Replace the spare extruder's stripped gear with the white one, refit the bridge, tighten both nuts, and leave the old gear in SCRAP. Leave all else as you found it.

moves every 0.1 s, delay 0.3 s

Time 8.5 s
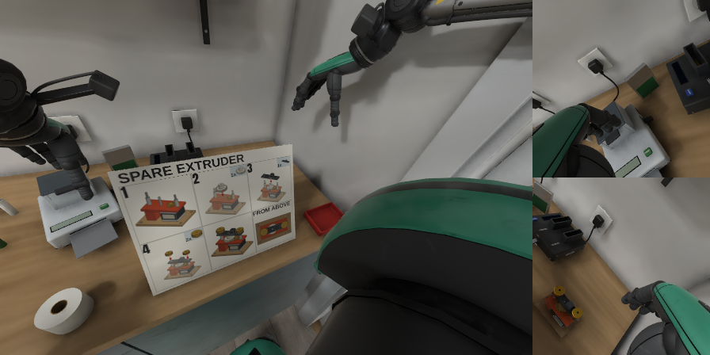C539 R536540359500600500432500574096t515488623i521606624m504606625r487607622l472604602e596488270 L421565315500600501567500426096t515512623i521394624m504394625r487393622l472396602e417572235 E456533

hold
R501496499 L500496500
R501488499e502490498 L501487499e510494502
R501479499e502479498 L501478499e517487502
R501473499501500501500e501470499 L502473499501500501500e519481501
R501476499e499470500 L501477499e516481500
R500481500500500500500e499472501 L500481500500500500500e516483499
R498489501e499478503 L498490501e515489499
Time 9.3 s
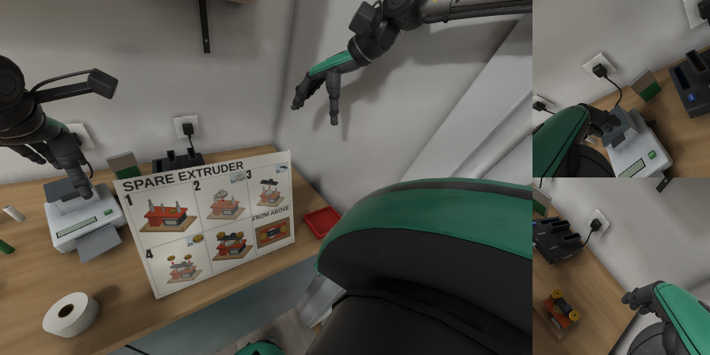C538 R535540361500600500432500573096t515488623i521606624m504606625r487607622l472604602e595490271 L420564317500600501567501426096t515512623i521394624m504394625r487393622l472396602e419574238 E456533

R498497502 L499499501e511498500
Le505503501
L500501500
R500498500500500500500 L500498500500500500500
hold
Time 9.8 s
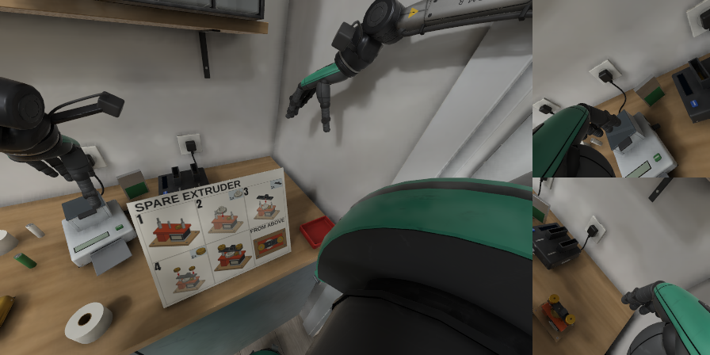C536 R531543364500600500432500573096t515488623i521606624m504606625r487607622l472604602e591488276 L416567319500600501568501426096t515512623i521394624m504394625r487393622l472396602e424578240 E456533

R500499499 B499502500
B498510502
B495523504
B493535506
B491544508
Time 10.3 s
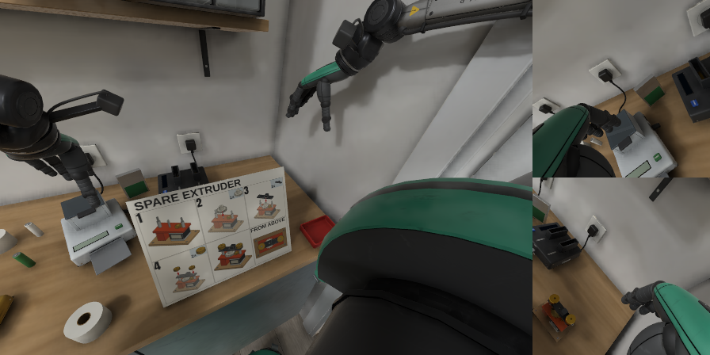C537 R531543364500600499432500573096t515488623i521606624m504606625r487607622l472604602e591487275 L416567319500600501568501426096t515512623i521394624m504394625r487393622l472396602e424577240 E456533

B490550509
B489552509
B489549508
B491543507
B493535506
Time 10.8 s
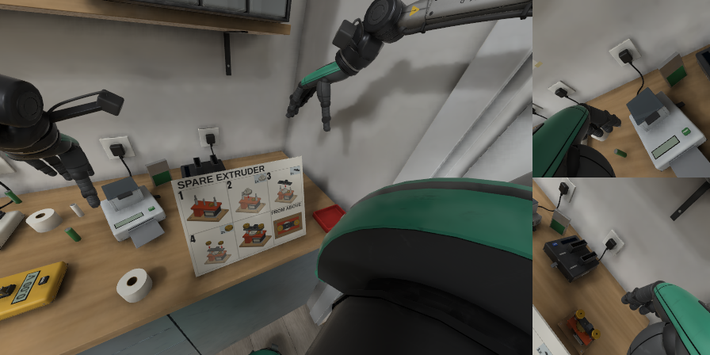C536 R531542364500600500432500573096t515488623i521606624m504606625r487607622l472604602e594487278 L417567319500600501568501426096t515512623i521394624m504394625r487393622l472396602e426577243 E456533

B495523504
hold
hold
hold
hold
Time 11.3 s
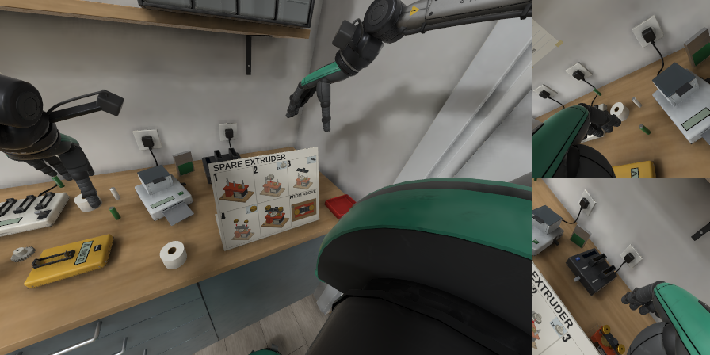C536 R532542364500600500432500573096t515488623i521606624m504606625r487607622l472604602e593488277 L417567320500600501568501426096t515512623i521394624m504394625r487393622l472396602e426578242 E456533

hold
hold
hold
hold
hold
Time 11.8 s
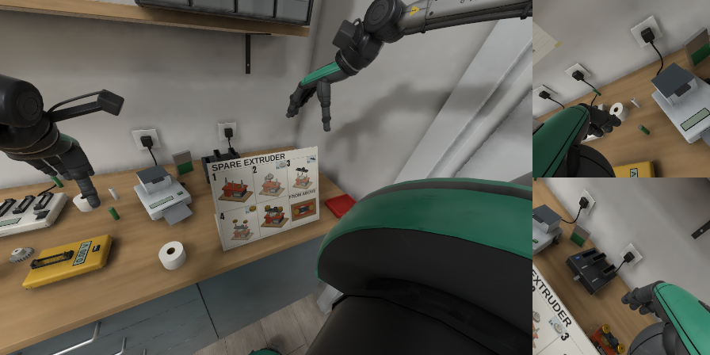C536 R532542364500600500432500573096t515488623i521606624m504606625r487607622l472604602e592487275 L417567319500600501568501426096t515512623i521394624m504394625r487393622l472396602e424577240 E456533

hold
Ri501500500r500489501l500498501
Ri502500500m501500500r500458494l502476507
Rm502500500r502436467l506446496
Ri502500500m502500500r503448447l507438468
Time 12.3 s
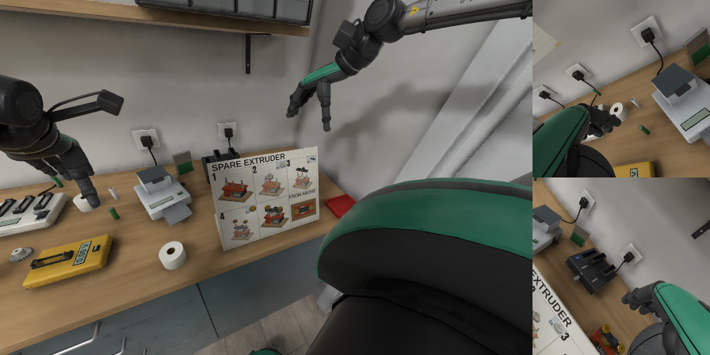C537 R531542364500600500432500573096t515488623i521606624m504606625r487607622l472604602e591487275 L417567319500600501568501426096t515512623i521394624m504394625r487393622l472396602e424577240 E456533

Rr502475453l504461454
Rr501496475l501488464
Rr500500493l501500483
Rr500500498l501500495
Rr500500498l501499497
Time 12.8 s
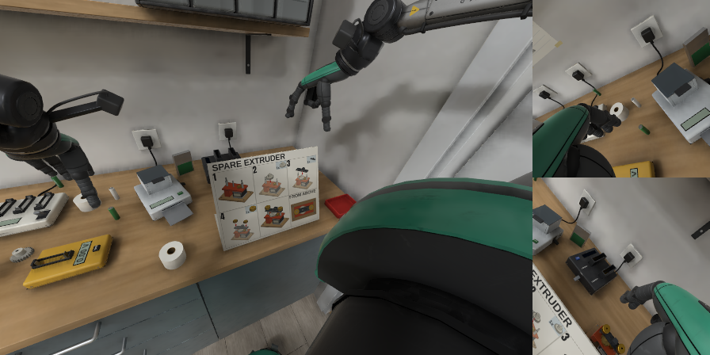C536 R531542364500600500432500573096t515488623i524605624m506606625r490540569l478539566e591487275 L417567319500600501568501426096t515512623i521394624m504394625r487393622l472396602e424577240 E456533

R497499502501499503500l500500498
R493498504503497507500e506506504
R488497508505494511500e509510506
R485495512507493515500e512515509
R482493516509493519500e515521513
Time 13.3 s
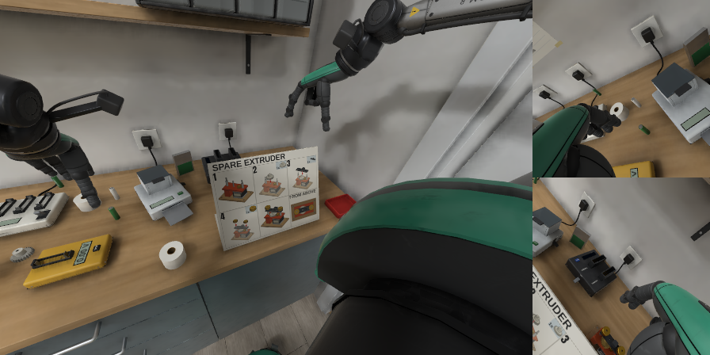C536 R531542365497600501431498573096t515488623i524605624m506606625r490540566l479539560e592488276 L417567319500600501568501426096t515512623i521394624m504394625r487393622l472396602e424577240 E456533

R480489520511494523500e517525515
R480488525514496525500e517529518
R482487531516499526500e516534521
R485488536516504525500e514538524
R488492540514509523500e511541527
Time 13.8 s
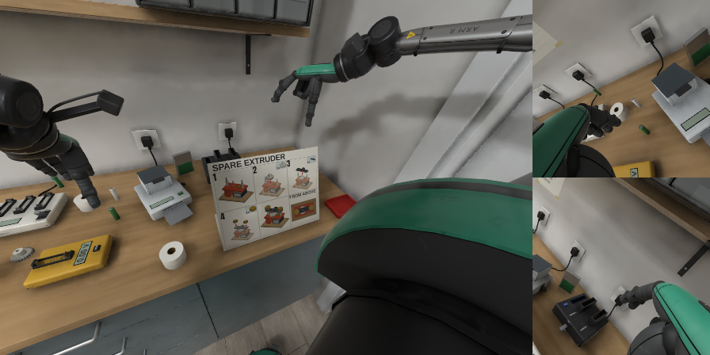C536 R521538373466593514429465562096t515488623i524605624m506606625r490540566l478539560e598496281 L416567319500600501568501426096t515512623i521394624m504394625r487393622l472396602e424578240 E456533

R490501543512513520500e507542529
R491512543508516515500e501542532
R488526541502518508500
R483538535497517501500e490542535
R483548528491517496500e486539533
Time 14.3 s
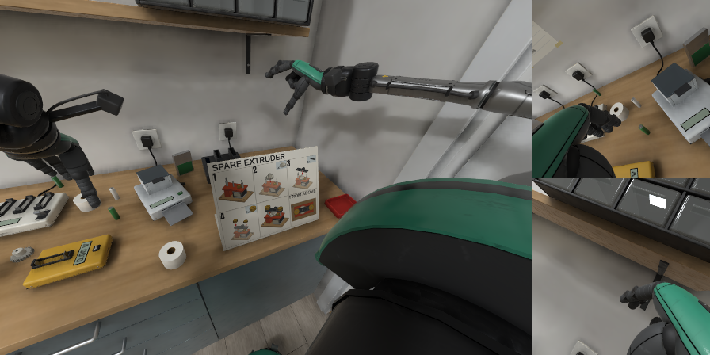C536 R513534394438567541458428555096t515488623i524605624m506606625r490540566l478539560e604515293 L417567319500600501568501426096t515512623i521394624m504394625r487393622l472396602e424577240 E456533

R492553521485518491500e487534526
R505552513480518487500e488524519
R516546503477516486500e492515512
R523541494476513487500e496509506
R524532489478511489500e498506504
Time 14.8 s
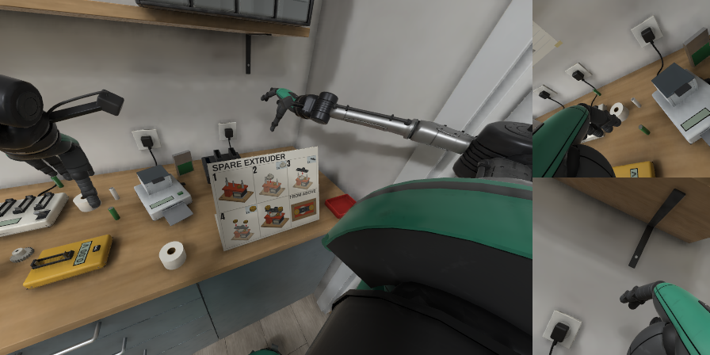C536 R509557409455576547475439575096t515488623i524605624m506606625r490540566l478539560e600534309 L417567319500600501568501426096t515512623i521394624m504394625r487393622l472396602e424578240 E456533

R522529485479508489500e499505502
R518525481480505490500e499505502
R513520480481503491500e499505503
R510515481484501493500e499504503
R507510484488500495500e499502502
